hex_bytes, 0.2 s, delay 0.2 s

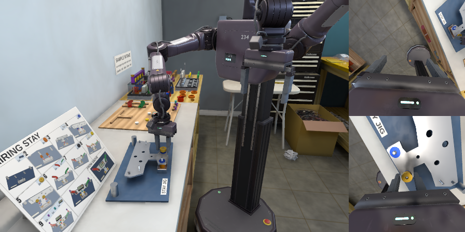R -56 504 848, 0 100 0, -93 0 37, 37. L 246 193 614, 0 100 0, -67 0 74, 110. Base. Camera 1441, -1 39 92, 100 2 0

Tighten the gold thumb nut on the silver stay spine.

8058088068007F42B0A97800800800800800800000800800800
